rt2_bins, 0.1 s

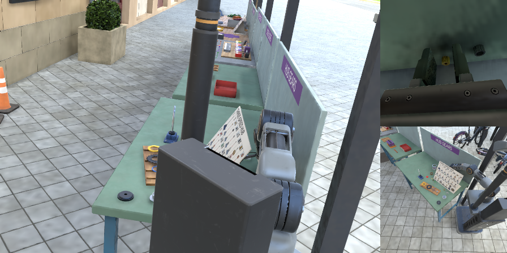R 565 343 877, 15 -17 -97, 73 68 -1, 28. Base. Camera -630 -392 1617, 66 66 -37, 73 -67 11

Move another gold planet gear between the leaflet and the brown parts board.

0 128 128 125 128 128 128 178 128 128 128
